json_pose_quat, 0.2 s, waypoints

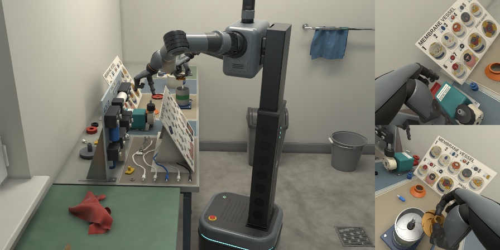R 494 -214 168, -10 14 -98, 84 54 -1, 6, tips 17 29 108, 25 59 109, 6 45 63, -14 43 56. L 531 200 210, 1 -1 -100, -100 0 -1, 67, tips 17 10 123, 29 -102 125, 6 -44 75, -13 -40 66. Base. Camera -447 2035 949, 34 -85 -41, -93 -37 1
{"right": {"position": [0.494, -0.214, 0.168], "rotation": [0.079, -0.477, -0.874, -0.037], "gripper": 0.006, "thumb": [0.017, 0.029, 0.108], "index": [0.025, 0.059, 0.109], "middle": [0.006, 0.045, 0.063], "ring": [-0.014, 0.043, 0.056]}, "left": {"position": [0.531, 0.200, 0.210], "rotation": [0.000, 0.708, -0.706, 0.006], "gripper": 0.067, "thumb": [0.017, 0.010, 0.123], "index": [0.029, -0.102, 0.125], "middle": [0.006, -0.044, 0.075], "ring": [-0.013, -0.040, 0.066]}, "base": [0.000, 0.000, 0.000]}

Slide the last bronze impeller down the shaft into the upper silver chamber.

{"right": {"position": [0.493, -0.214, 0.155], "rotation": [0.077, -0.477, -0.875, -0.037], "gripper": 0.000, "thumb": [0.019, 0.037, 0.105], "index": [0.024, 0.050, 0.104], "middle": [0.006, 0.045, 0.064], "ring": [-0.013, 0.043, 0.056]}, "left": {"index": [0.029, -0.103, 0.125], "middle": [0.006, -0.044, 0.074]}}
